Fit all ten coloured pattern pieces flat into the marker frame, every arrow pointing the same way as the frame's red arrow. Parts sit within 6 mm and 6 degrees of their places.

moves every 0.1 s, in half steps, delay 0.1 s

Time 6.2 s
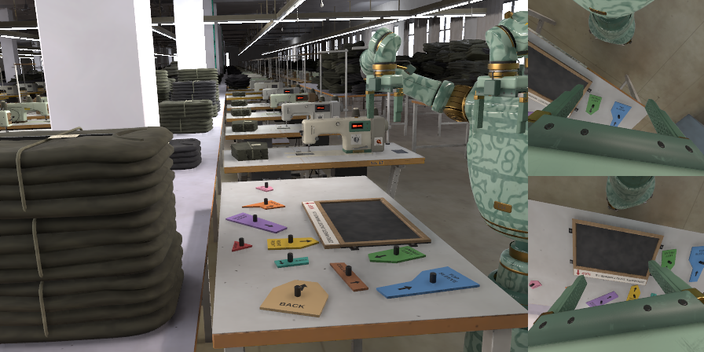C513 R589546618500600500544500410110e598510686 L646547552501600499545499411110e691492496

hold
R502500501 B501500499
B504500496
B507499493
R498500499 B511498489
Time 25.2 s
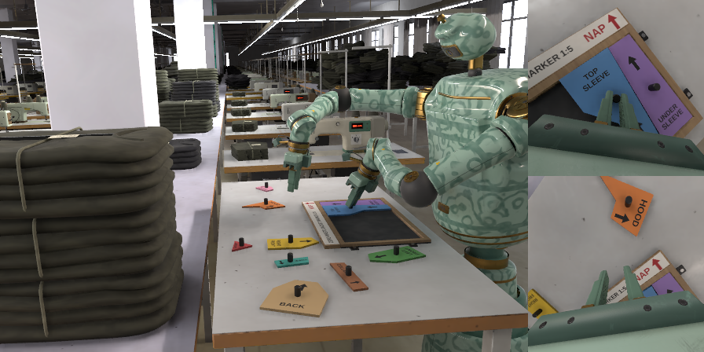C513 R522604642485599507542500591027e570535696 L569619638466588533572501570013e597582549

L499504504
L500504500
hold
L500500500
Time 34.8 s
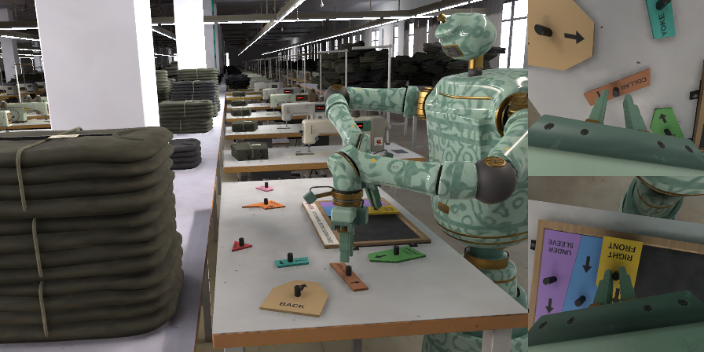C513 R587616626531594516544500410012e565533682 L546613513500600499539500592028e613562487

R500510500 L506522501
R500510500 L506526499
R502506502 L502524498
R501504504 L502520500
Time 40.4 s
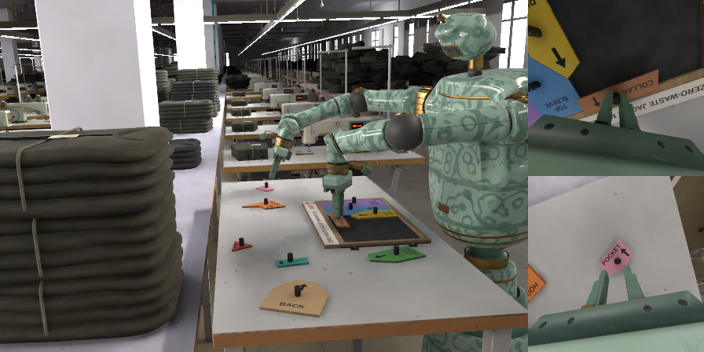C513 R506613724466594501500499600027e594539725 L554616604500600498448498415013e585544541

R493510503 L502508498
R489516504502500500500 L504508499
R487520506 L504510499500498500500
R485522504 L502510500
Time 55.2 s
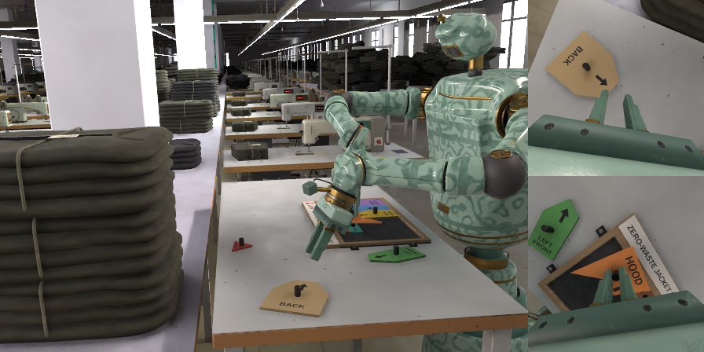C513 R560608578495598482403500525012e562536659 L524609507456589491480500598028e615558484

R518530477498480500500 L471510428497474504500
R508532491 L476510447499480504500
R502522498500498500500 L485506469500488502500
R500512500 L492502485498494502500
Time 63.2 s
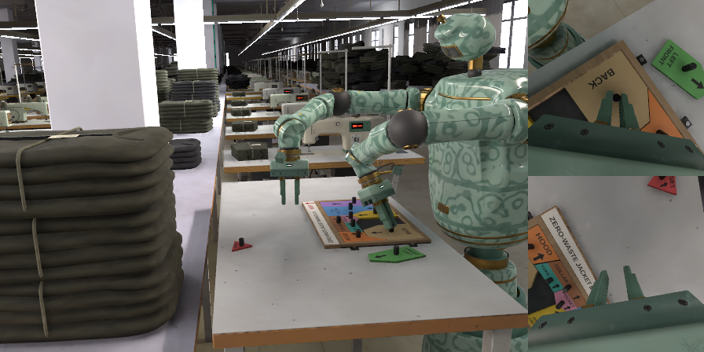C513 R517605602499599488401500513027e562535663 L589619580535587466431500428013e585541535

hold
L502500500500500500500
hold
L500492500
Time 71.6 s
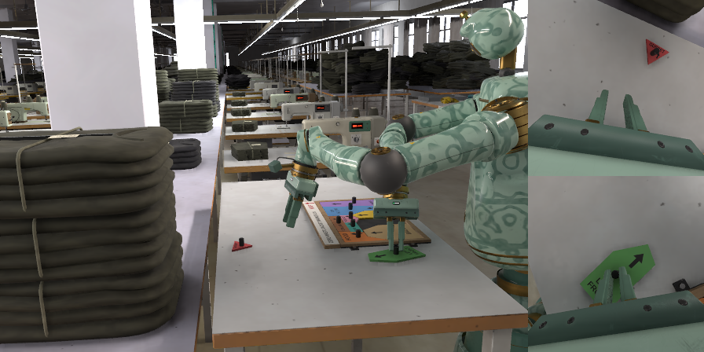C513 R581619544491588454402499518012e608555636 L513605552470595495484500599028e560556490

R503444514500502500500 L478502509498510505500
R503450534500504500500 L475504512498512505500
R507464555500506500500 L475504512499512507500
R509480576500510500500 L475502512501512506500
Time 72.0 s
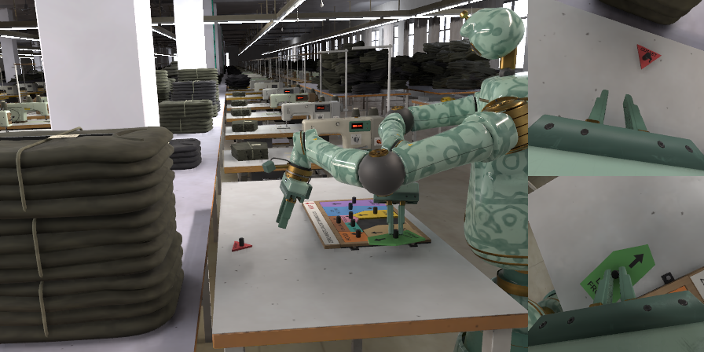C513 R581610547490588454402499520012e608549640 L509605554466594496491501600028e559557492

R510494596499514498500 L475502512501512506500
R510500609499514498500 L475504512499512507500
R510502615502516499500 L475504512499512507500
R511502617502516499500 L475504512499512507500
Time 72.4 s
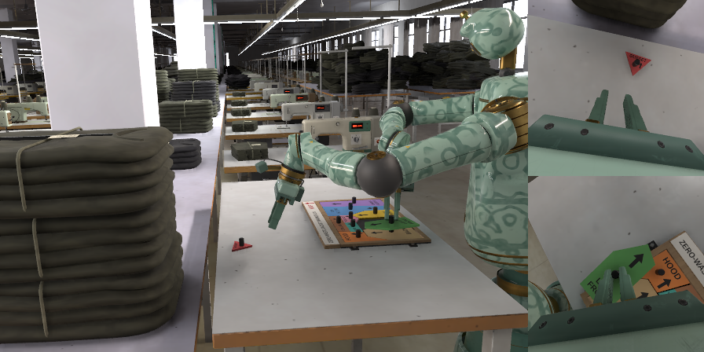C513 R583607568485588454404499529012e614547660 L503606557462592499500501600028e559559495

R513502616502516499500 L474504511501512506500
R512502610502516499500 L474502511501512506500
R509502603500514500500 L475502512502512508500
R509508585500510500500 L475506512502512508500
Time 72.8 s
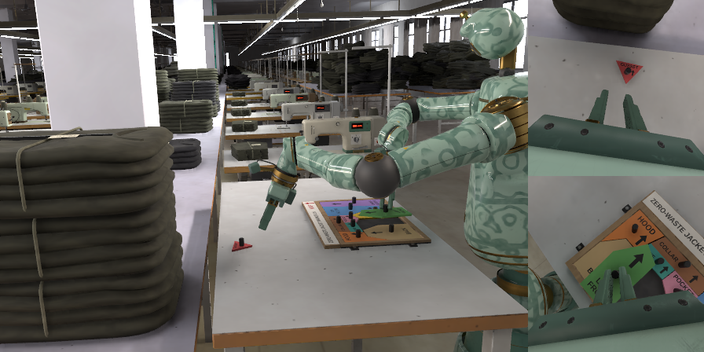C513 R586607593480588457409499541012e629545679 L497608560458591503509501600028e559560497

R506518562502508499500 L477510512501512506500
R503528537502506499500 L479512508500510504500
R502534517 L485514505500506504500
R501528506 L491510504500504504500
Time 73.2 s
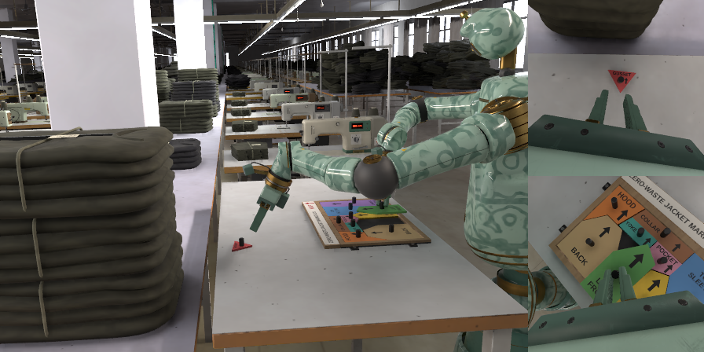C513 R587611607477588459412499547012e639547688 L491610562455589507518501598028e558561500

R501518502 L495506503501504502500
hold
R500502500
hold
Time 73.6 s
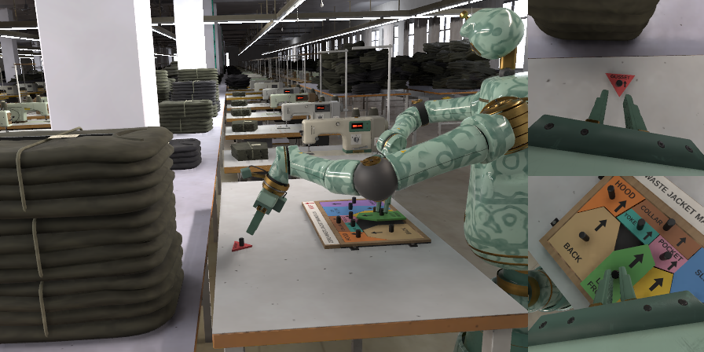C513 R587616608477588459412499547012e640549688 L490612563454588509521501598028e559562501

hold
R502502499500502500500 L496502502
R504506498 L493508504
R504508498 L486518507499500503500
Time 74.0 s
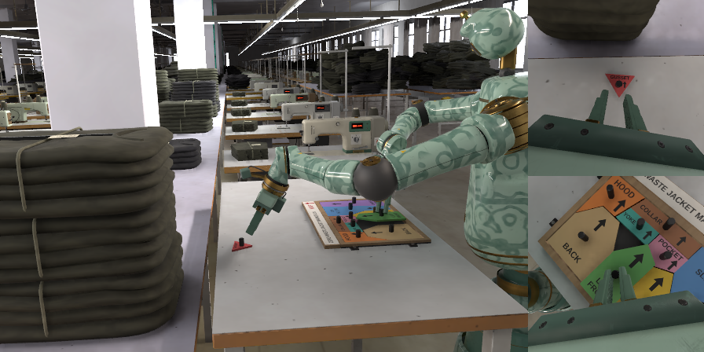C513 R587616608477588459412499548012e640549688 L489612563453588509521501598028e559562501

R501508497499502498500 L480524510
R502508499 L477526507
R502510499500500500500 L477526507
R502510499 L484520504
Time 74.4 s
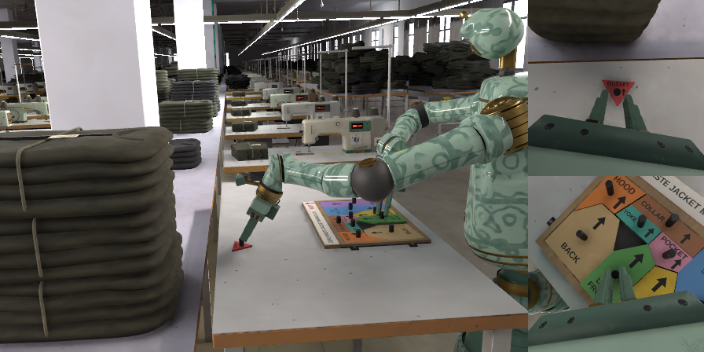C513 R588619608477588459412500548012e640551687 L484618565453588508521502598028e558564506

R500506500 L492510502
R500502500 L496504500
hold
hold
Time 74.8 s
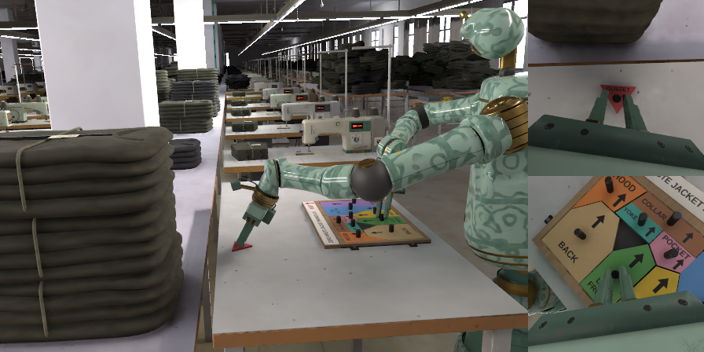C513 R587620608477588459412500548012e640552687 L482620566453588508521502598028e558565509

hold
R503500501500500500515 L502498499500500500472
hold
hold
hold
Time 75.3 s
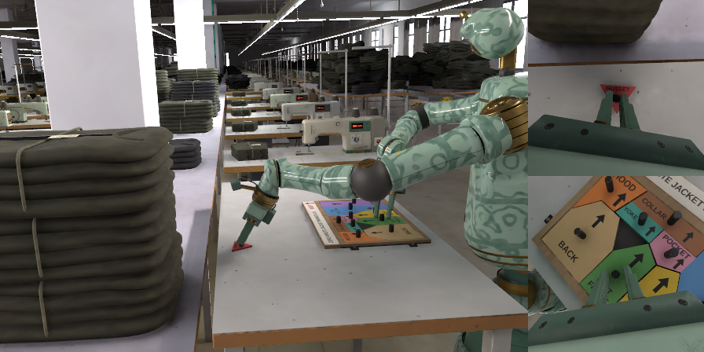C513 R588620608477588459412500548027e640552687 L482620566453588508521502598013e558565509

R500494500 L500492500
R500484500 L500482500
R500470500 L505464502
R501454502 L510446502
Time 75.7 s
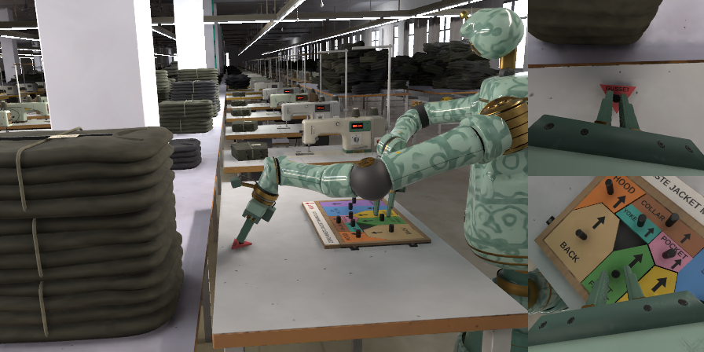C513 R587617608477588459412500548027e640550688 L482616566453588509521502598013e558564508

R499450507502500499500 L523442506500498500500
R496460515 L545454514
R494474523504500498500 L567472523500498500500
R491486531504500498500e508478507 L590488529500496500500
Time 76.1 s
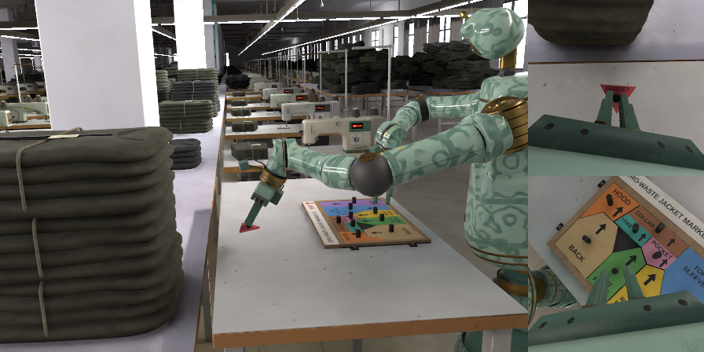C513 R587608611478589460412500548027e641545689 L489607568452587508520502598013e558561505

R489494537505500497500 L606498534501496497500
R486496540505500497500 L616500536501496497500
R486496540505500497500 L620500539499496498500
R487496542505500497500 L622502540499496498500
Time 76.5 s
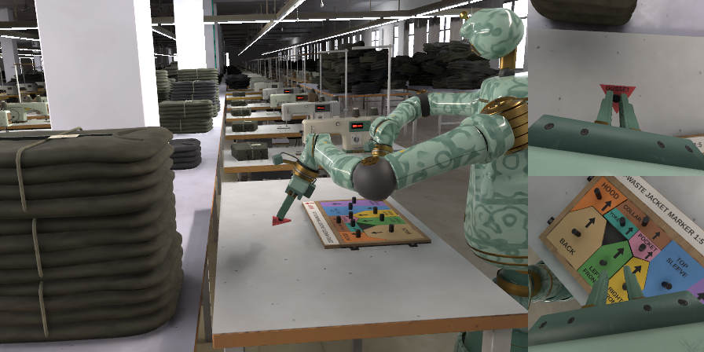C513 R584607619480591463412500548027e643541690 L513606576452587507517501599013e558562502

R487494542505500497500 L622502540499494498500
R487494542505500497500 L622500540499494498500
R487496542505500497500 L621500541499496498500
R487496542505500497500 L621500541499496498500
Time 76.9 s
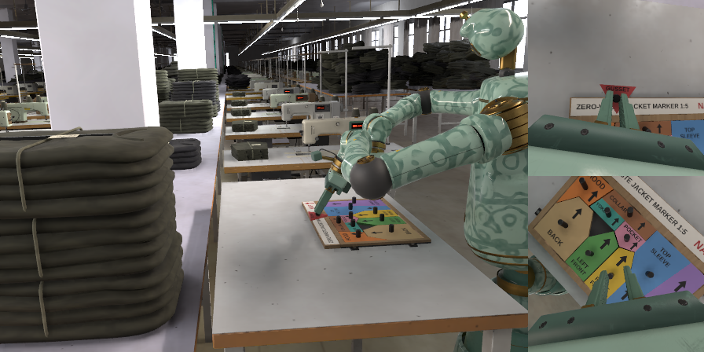C513 R581606630482593467412500548027e645539692 L543606585451587505513501599013e558563511

R487496542507500496500 L620500539499496498500
R486494540505500497500 L614502537499496498500
R488494539505500497500 L598506532499496498500
R486496540505500497500 L577512524499496498500
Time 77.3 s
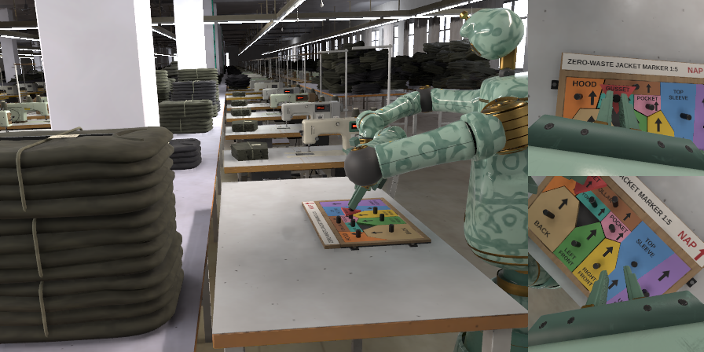C513 R578605638484594470412500548027e646538692 L564606592451587504510501599013e557560524

R488496535505500497500 L553520516
R490496529 L529532510
R493496521504500498500 L515532504
R495498513 L505524502
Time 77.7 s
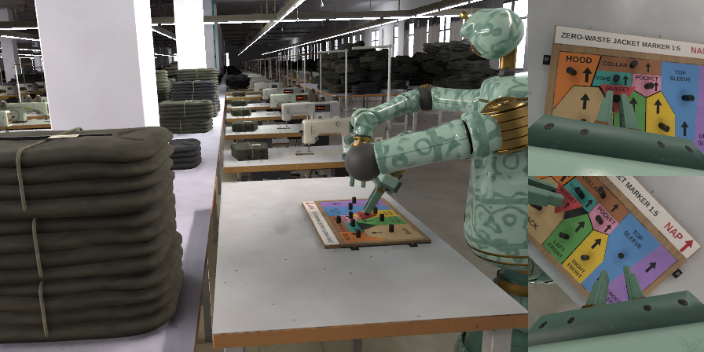C513 R576604645486595473412501548027e646536692 L574612596452587503509501600013e559560535

R498498505 L500512500
hold
L502500499
R502500499
hold
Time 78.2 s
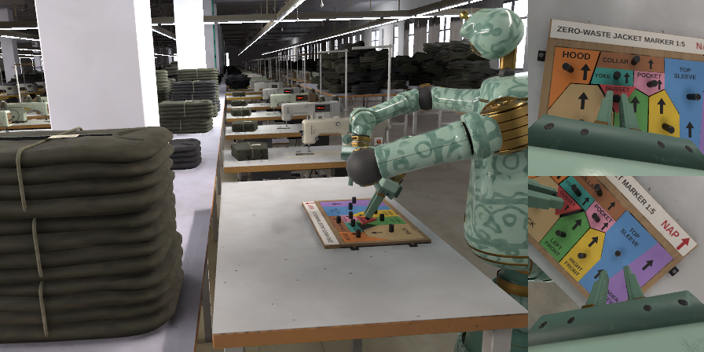C513 R575604647486596474412501548027e646536692 L574614596452588503509501600013e560563534

hold
L499504498
L500508496500498500500
L500510496
L500508496
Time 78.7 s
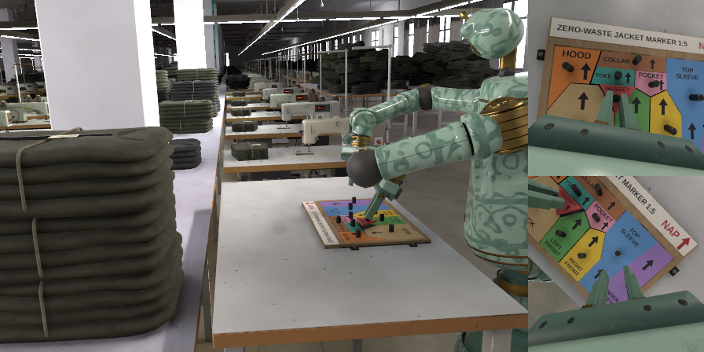C513 R575604647486596474412501548027e646536692 L574616595452588503508501600013e560564534

L500508496
L501506497
L500506500
L500508500
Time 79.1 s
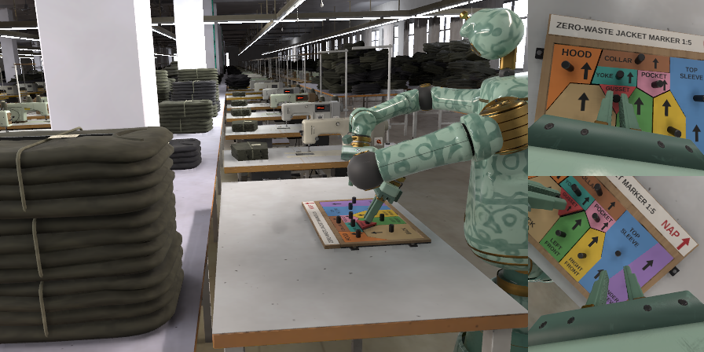C513 R575604647486596474412501548027e646536692 L574617595452588503508501600013e561565533

L502508499
L500506500
L500502500
hold
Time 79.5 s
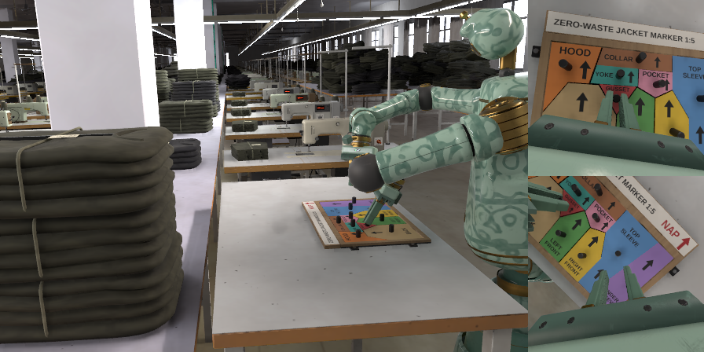C513 R575604647486596474412501548027e646536692 L574619595452588503508501600013e561566533

hold
L502500499498500501515
hold
L500498500
hold
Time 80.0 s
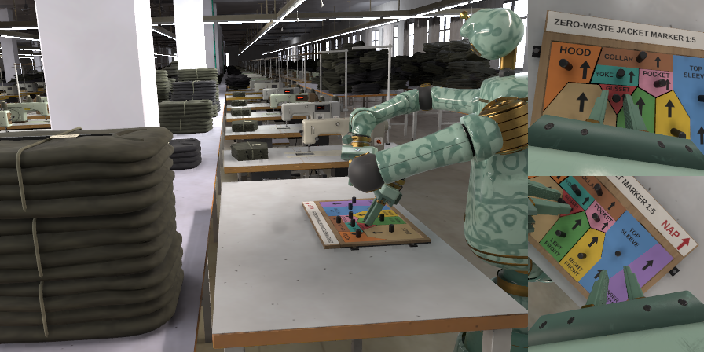C513 R575604647486596474412501548027e646536692 L574619595452587502508502600028e561566533

L500494500
L502486499
L501470497
L501452493501500497500e489468496
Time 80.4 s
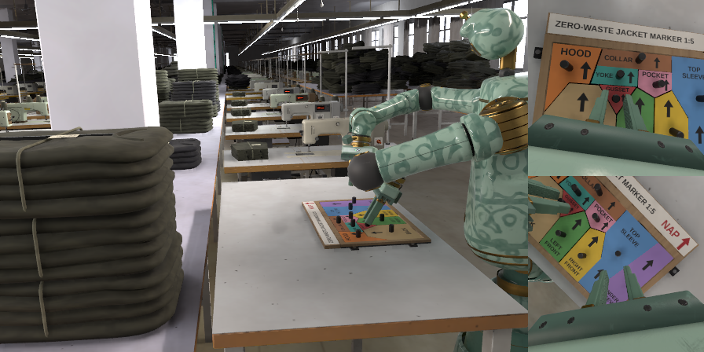C513 R575604647486596474412501548027e646536692 L574618595451587502508502600028e561565534

L498442483500500496500
L496438470500500491500
L496438455498500487500
L493438441498500483500
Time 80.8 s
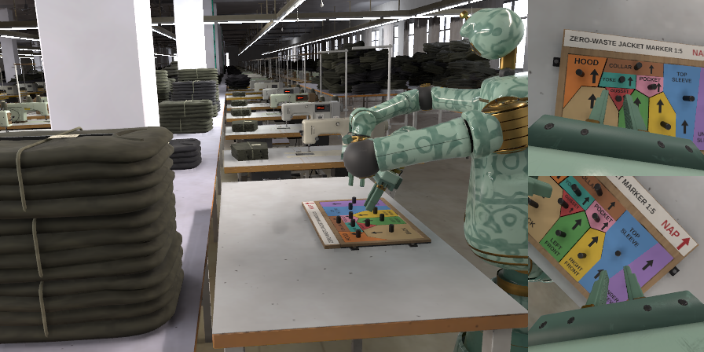C513 R575604647486596474412501548027e646536692 L573606591455589503508501600028e557556530

L491442437498500483500
L492450444498498483500
L494460456497498486500e497478448
L497474472498500492500
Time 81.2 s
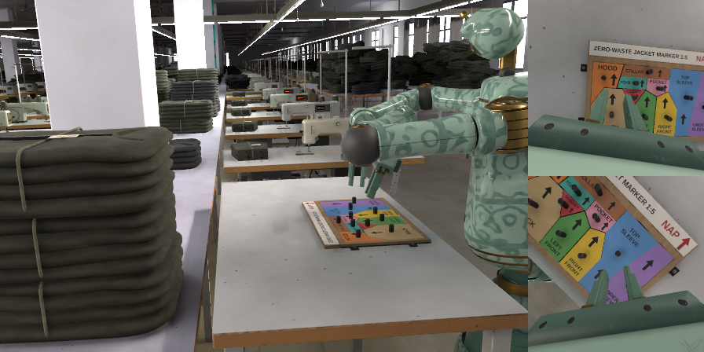C513 R575604647486596474412501548027e646536692 L572593579466594502508501600028e554546515

L499488485498500496500
L499494494
hold
hold
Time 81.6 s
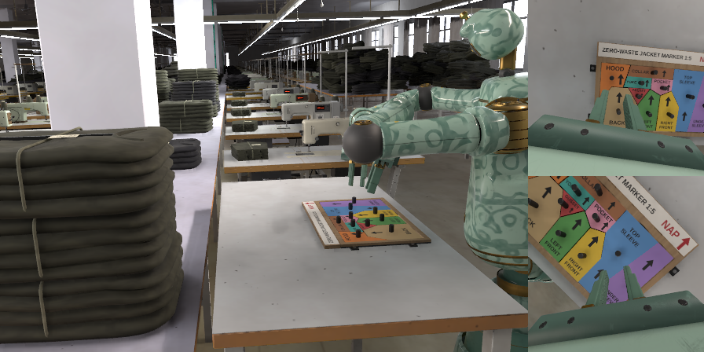C513 R575604647486596474412501548027e646536692 L571589575470595501508501600028e554544511

hold
L502500499
hold
hold
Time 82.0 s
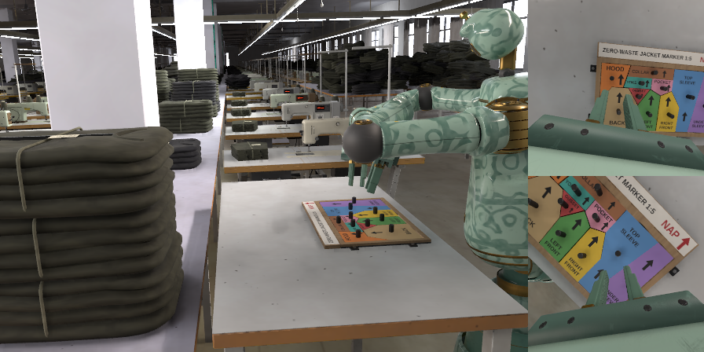C513 R575604647486596474412501548027e646536692 L571590575470595501508502600028e554544511

hold
hold
hold
hold
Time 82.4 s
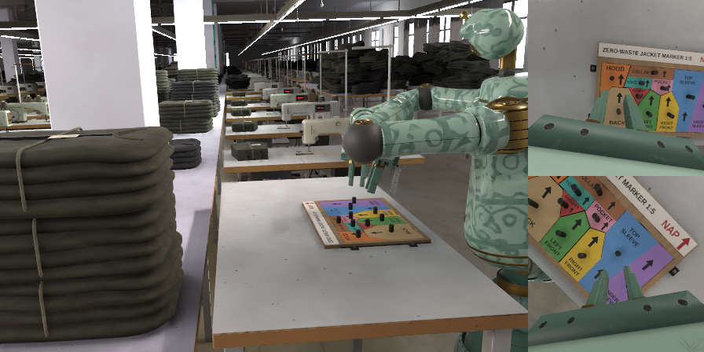C513 R575604647486596474412501548027e646536692 L571590575470595501508502600028e554544511

done
